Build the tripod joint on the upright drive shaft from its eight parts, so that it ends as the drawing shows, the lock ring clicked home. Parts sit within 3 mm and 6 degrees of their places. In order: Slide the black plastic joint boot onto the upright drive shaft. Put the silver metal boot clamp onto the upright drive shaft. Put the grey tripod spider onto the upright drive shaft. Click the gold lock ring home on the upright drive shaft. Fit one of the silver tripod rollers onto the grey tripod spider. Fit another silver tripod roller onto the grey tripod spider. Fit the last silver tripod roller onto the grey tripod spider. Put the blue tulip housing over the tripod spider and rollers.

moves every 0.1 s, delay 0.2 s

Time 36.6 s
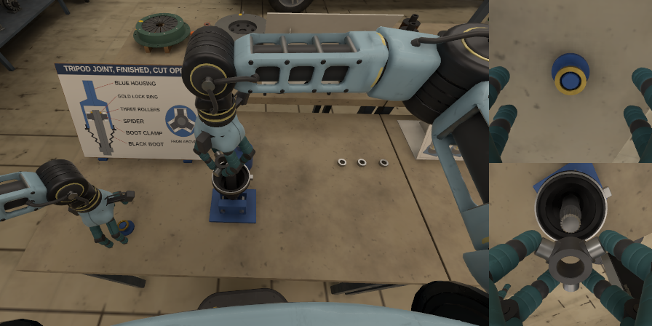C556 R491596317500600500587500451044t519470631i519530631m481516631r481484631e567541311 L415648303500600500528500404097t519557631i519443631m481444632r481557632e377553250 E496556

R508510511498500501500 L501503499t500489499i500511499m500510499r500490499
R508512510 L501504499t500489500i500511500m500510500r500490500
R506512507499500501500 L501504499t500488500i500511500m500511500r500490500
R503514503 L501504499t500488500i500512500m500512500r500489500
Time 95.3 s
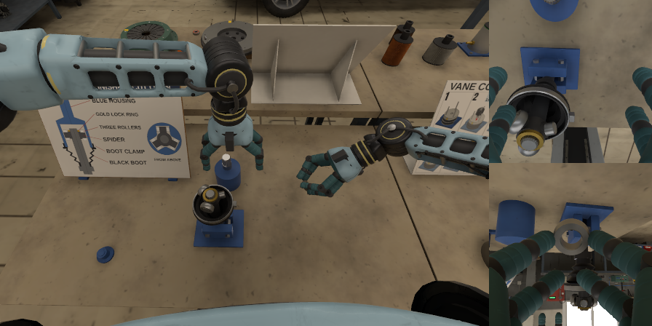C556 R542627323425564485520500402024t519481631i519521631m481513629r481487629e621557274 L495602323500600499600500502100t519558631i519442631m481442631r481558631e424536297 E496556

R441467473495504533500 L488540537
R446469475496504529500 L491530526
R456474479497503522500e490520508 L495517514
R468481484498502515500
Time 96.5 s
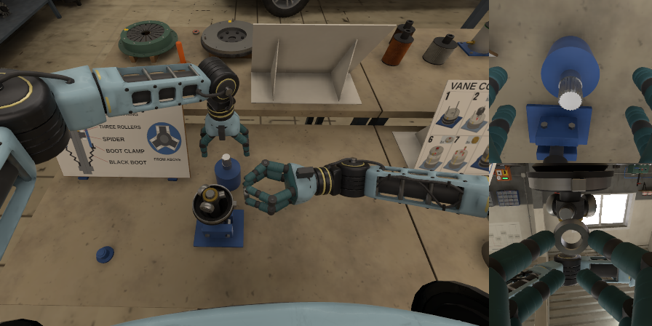C556 R505605306401500488512500401024t519481631i519521631m481513629r481487629e616569276 L488624348500600500600500504100t519557631i519442631m481442631r481558631e430549300 E496556

R480504504500490501500 L500531489499500499500t500496500i500505500m500504500r500495500
R479503502500491501500 L499535491t500497500i500503500m500504500r500495500
R480502500500494501500 L499536493t499500500i500502500m500501500r500498500
R483500498500497500500 L499533496t500496500i500508501m500507501r500493501
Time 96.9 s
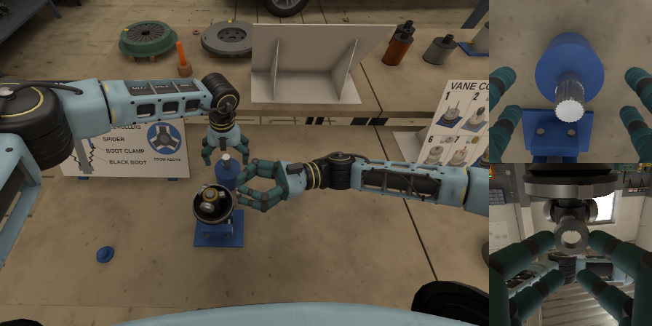C556 R499606307402498478522500402024t519481631i519521631m481513629r481487629e612572282 L488632345500600500600500504086t519551631i519449631m481449631r481552631e430552300 E496556

R486499496 L500530497t499500500i500501500m500500499r500499500
R489499496 L499522498t500496500i500506500m500505500r500494500
R491500497 L500513499t500500499i500498500m500499500r500500499
R492500497 L499505499m500499500
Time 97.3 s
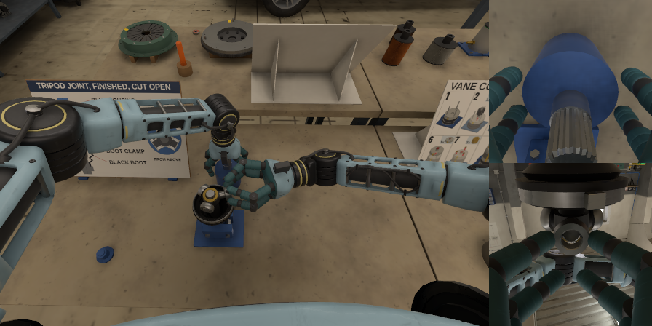C556 R494606307403498474526500403024t519481631i519521631m481513629r481487629e607574286 L488644344501600499600499504079t518548631i519453631m481453631r481548631e432559299 E496556

R494500497 Lt500501500r500502500
hold
hold
R499499499
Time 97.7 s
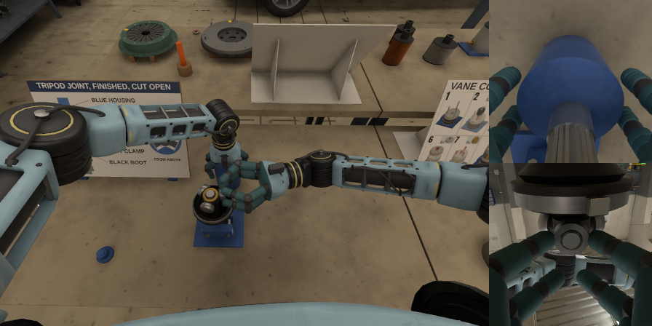C556 R492606306403498474526500403024t519481631i519521631m481513629r481487629e606575287 L488647344501600499600499504080t518548631i519452632m481452631r481548631e433560299 E496556

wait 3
Rt500503499i500494499 Lt500495500i500503500m500505500r500495500
Rt500501500i500498500
Rt500499500i500501500m500501500r500499500 Lt500495500i500504500r500495500
Rt500497500i500503500m500504500r500496500 Lt500495500i500504500m500505500r500495500
Rt500495499i500505499m500506500r500494500 Lt500495500m500505500r500495500
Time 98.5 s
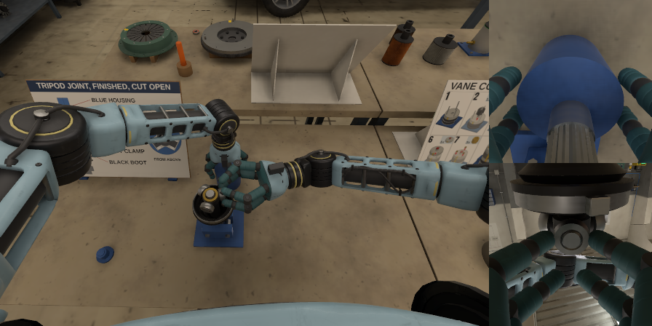C556 R491606306403498474526500403025t519480631i519522631m481513629r481487629e605575287 L488646344501600499600499504075t518545631i519454632m481455631r481546631e433560299 E496556

Rt500483499i500517499m500520501r500481501 Lt500501500i500504500r500495500
Rt500474500i500527500m500531502r500470502 L499500499t500501500i500499500m500499500r500499500
Rt500467500i500535500m500540501r500461502 Lt500489499i500516499m500516499r500484499
Rt500472501i500527501m500533501r500467502 Lt500476497i500532495m500533494r500467494
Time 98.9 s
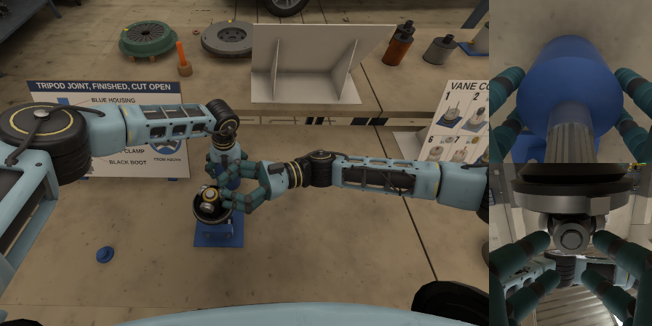C556 R491606306403498474526500403037t519474631i519527631m481520630r481481629e605575287 L488646344501600499600499504070t518542631i519456632m481457631r481542631e433560299 E496556

Ri500520499m500525499r500475500 Lt500468493i500545487m500546486r500454486
Rt500490499r500485499 Lt500470493
hold
L499499499i500544487
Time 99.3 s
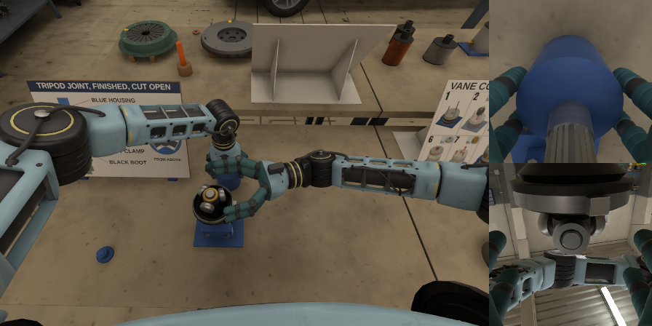C556 R491606306403498474526500403106t519438632i519561632m481559632r481442632e605575287 L488647344501600499600499504065t519540631i519459632m481459631r481540631e433561299 E496556

Rt500499500 L499498499
L499496499
L499490499
R501500499 L499481498
R505499499 L498466496501500500500e490478501
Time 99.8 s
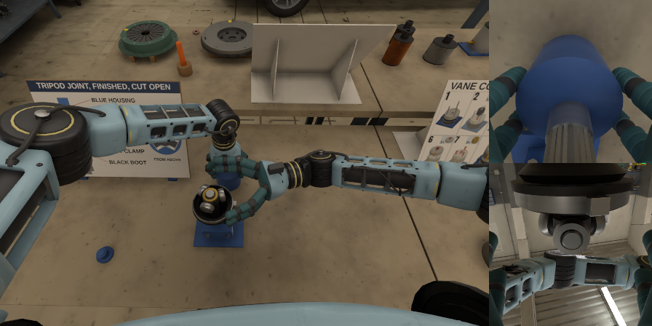C556 R491606306403498474526500403112t519434631i519566631m481566631r481434631e605575287 L488647343501600499600499503065t519539631i519459631m481459631r481539631e433560299 E496556

R511498499 L498451492
R520497498 L498440487
R528496499 L497426484
R533497501500500499500 L496421483
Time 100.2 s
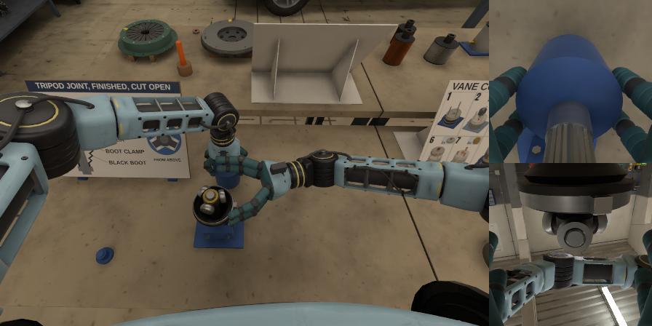C556 R493606306403498474526499403112t519434631i519566631m481566631r481434631e607574285 L488641342501600499600499504065t519539631i519459632m481459631r481539631e430555298 E496556

R534498504 L495422483
R527501506501500499500 L494426481
R519502508501499499500 L494428480
R509502505 L494430475
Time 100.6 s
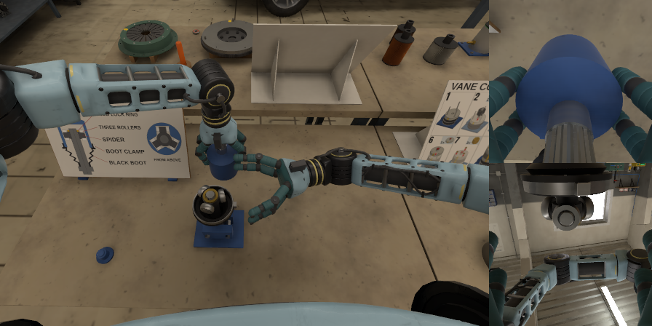C556 R504606307403499475526499403112t519434631i519566631m481566631r481434631e612571281 L487616337501600500600499504065t519539631i519459632m481459631r481539631e423543297 E496556

L494435470e487471488
R500500498 L495443460500501501500e486474487
L496452452e485477486
L496465445e485482486
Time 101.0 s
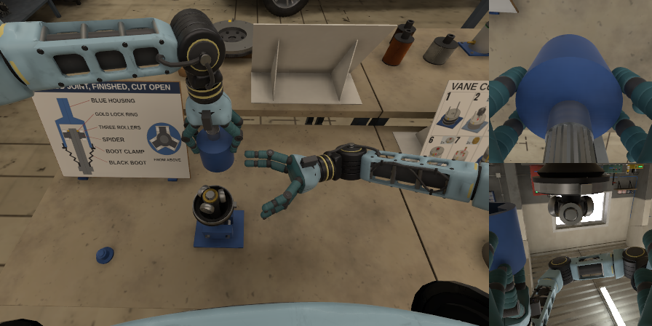C556 R509606310404500474526500404112t519434631i519566631m481566631r481434631e613570280 L485596330501600500600499504065t519539631i519459632m481459631r481539631e417532293 E496556

L496476444e486486487
L497485453e489490490
L498490465e493493493
L499493480e496495496
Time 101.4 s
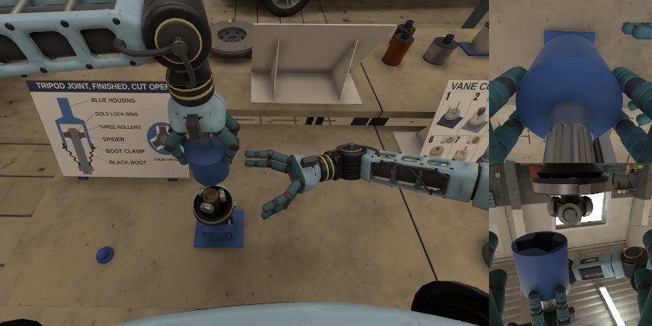C556 R509606310404500474526500404112t519434631i519566631m481566631r481434631e613570280 L484582312500600501600500503065t519539631i519459632m481459631r481539631e411526288 E496556

Le500498499
L500494497
hold
R500499498
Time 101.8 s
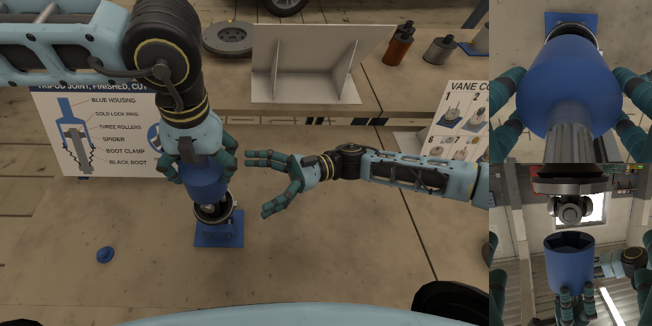C556 R509606310404500474526500404112t519434631i519566631m481566631r481434631e613570281 L483582303500600500600500503065t519539631i519459632m481459631r481539631e409524287 E496556

hold
hold
R500499498 L500493497
R500499498
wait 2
L500494498501496500500
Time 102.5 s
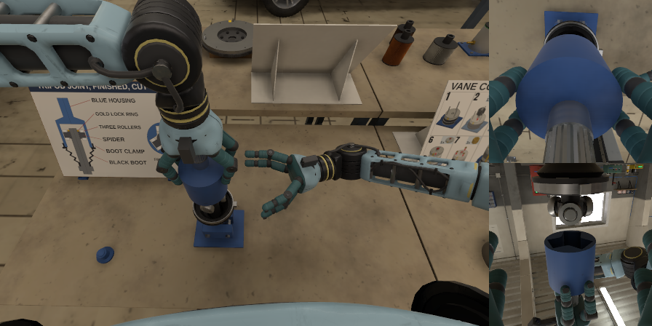C556 R509606310404500474526500404112t519434631i519566631m481566631r481434631e613570280 L484582303500600500600500503065t519539631i519459632m481459631r481539631e409524286 E496556

L500495498501493500500
R500499498 L500496498500487500500e501496499
L500497498500482500500e501496499
L500497498500479500500
L500497498500478500500
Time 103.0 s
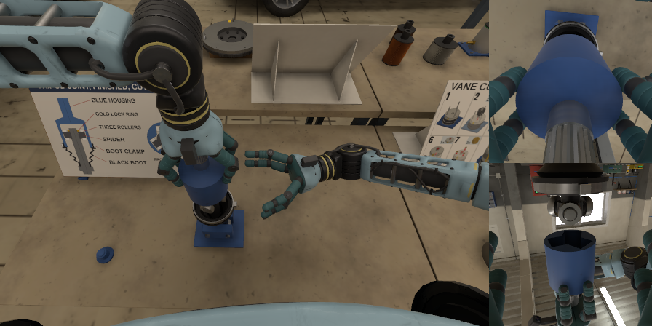C556 R509606310404500474526500404112t519434631i519566631m481566631r481434631e613570280 L484582303500600500599500511065t519539631i519459632m481459631r481539631e409524286 E496556

L500498498500478500500e501496499
L499498498500477500500
L499498498500477500500
L500497498501477500500
